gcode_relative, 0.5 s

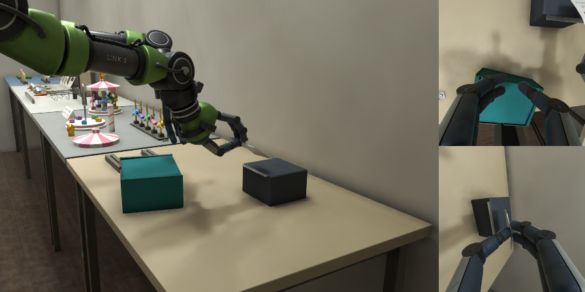R 600 -98 157, 90 8 -43, 43 0 90, 0, tips 0 -8 144, 12 4 147, -12 6 146. L 521 41 141, 8 -17 -98, -9 -98 17, 19, tips 0 19 145, 12 -17 147, -12 -18 147. Base. Camera 101 -868 382, 49 83 -25, 86 -50 0

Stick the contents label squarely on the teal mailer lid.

T1 G91 G1 X-103.9 Y3.7 Z8.5 A-0.6 B3.8 C-3.8 S0.0
T2 G91 G1 X-4.0 Y-14.3 Z-3.5 A-1.3 B3.6 C-1.9 S29.5
T2 M100 (thumb) 0.0 2.8 0.0
T2 M100 (index) 0.0 -2.9 0.0
T2 M100 (middle) 0.0 -2.6 0.0
